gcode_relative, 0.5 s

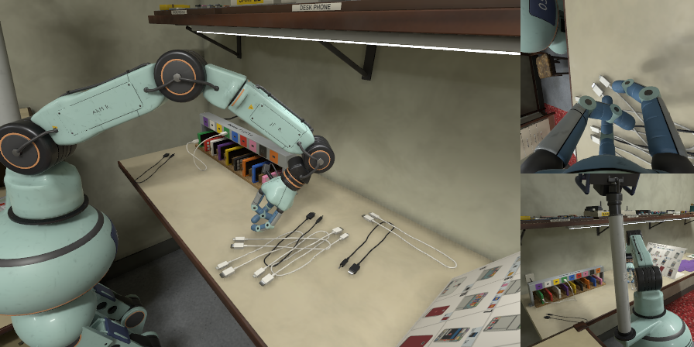R 378 -284 56, -49 37 -79, 64 -46 -61, 26, tips 0 29 102, 15 9 146, -15 9 146. Base. Camera 2 -806 536, 54 70 -46, 80 -60 1

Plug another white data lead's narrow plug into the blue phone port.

G91 G1 X-4.0 Y-0.5 Z-7.9 A0.2 B0.7 C0.2 S26.4
